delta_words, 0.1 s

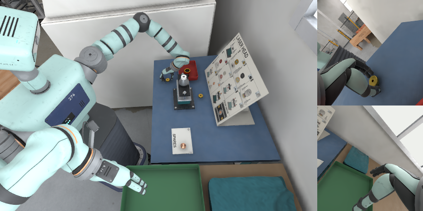R -134 450 83, 0 100 0, 91 0 -41, 81, tips 13 -10 103, 18 89 104, 3 90 105. L -29 784 757, 0 100 0, 100 0 -3, 33, tips 13 -16 104, 18 -61 105, 3 -62 105. Base. Camera 801, -9 82 57, 99 11 0

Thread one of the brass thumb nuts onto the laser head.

R right 0 L down 1 tipaway 0 close 8t500496500i500504500m500505500
